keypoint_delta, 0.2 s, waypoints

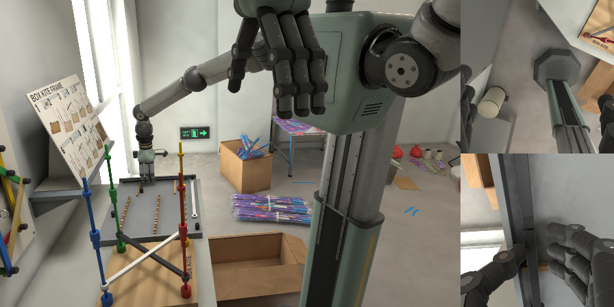R -368 629 1230, 0 100 0, 16 0 -99, 21, tips 0 -20 145, 23 18 146, 0 18 146, -23 18 147. L 43 67 377, 0 100 0, -47 0 88, 126, tips 0 76 145, 23 -74 147, 0 -74 147, -23 -74 147. Base. Camera 670, 1 38 93, 100 -2 0

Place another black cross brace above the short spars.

R501501496501501496500501504t500500500r500500500 L500500500501500501501500501 B500500500
